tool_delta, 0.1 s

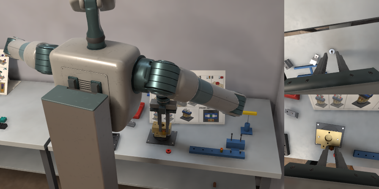R 64 1076 1418, 0 100 0, 98 0 -22, 24. L -391 1105 1688, 0 100 0, 22 0 98, 34. Base. Camera 2019, -2 52 85, 100 4 0

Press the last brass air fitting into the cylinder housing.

R497522462 L500500500500500500500 B500500500
